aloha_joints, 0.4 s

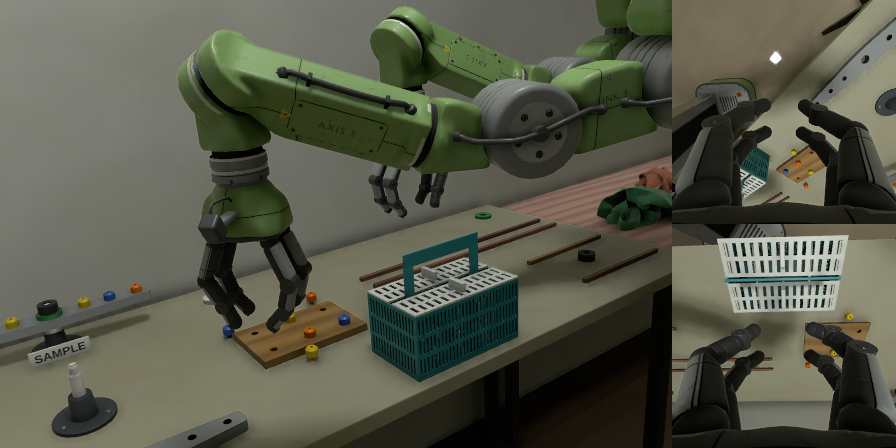R joints -29 -37 91 61 112 156 97, 387 -31 230, 0 -1 -100, 72 70 -1, 50, tips 18 -33 147, 18 33 147, -18 33 147, -18 -33 147. L joints 17 -2 69 44 122 145 -78, 523 332 210, 0 0 -100, 100 -7 0, 29, tips 18 23 147, 18 -22 147, -18 -23 146, -18 23 147. Torso joints 820. Base. Camera 289 901 488, 22 -93 -29, -97 -21 -9
[0.295, -0.032, 1.205, 0.769, 2.137, 2.527, -1.368, 0.23, 0.018, 0.023, 0.147, 0.018, -0.022, 0.147, -0.018, -0.023, 0.146, -0.018, 0.023, 0.147, -0.508, -0.641, 1.591, 1.068, 1.956, 2.726, 1.699, 0.40, 0.018, -0.033, 0.147, 0.018, 0.033, 0.147, -0.018, 0.033, 0.147, -0.018, -0.033, 0.147, 0.820, 0.000, 0.000, 0.000]

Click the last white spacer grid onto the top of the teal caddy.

done
